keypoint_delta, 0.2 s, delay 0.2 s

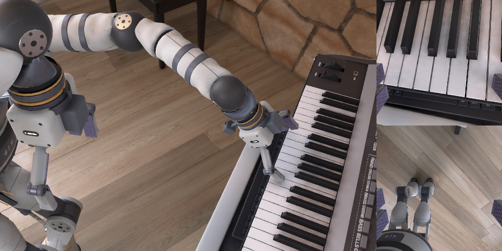R -175 457 344, 0 100 0, -17 0 -99, 120. L 217 696 563, 61 79 0, -27 21 -94, 120. Camera 848, 0 73 68, 100 0 0

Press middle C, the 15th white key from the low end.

R500500500 L500502500500500500500500501
